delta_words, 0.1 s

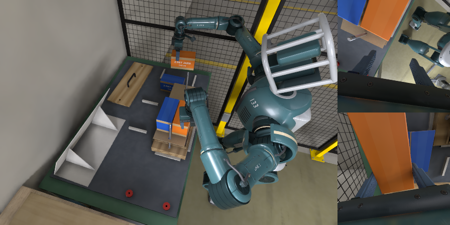R 72 757 1047, -1 100 0, -13 0 -99, 74. L 114 689 458, 8 99 10, 100 -8 -1, 78. Base. Camera 985, 1 79 61, 100 -1 0

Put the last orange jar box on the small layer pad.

R left 2 up 50 near 4 ccw 9 close 2 L right 0 B500500500
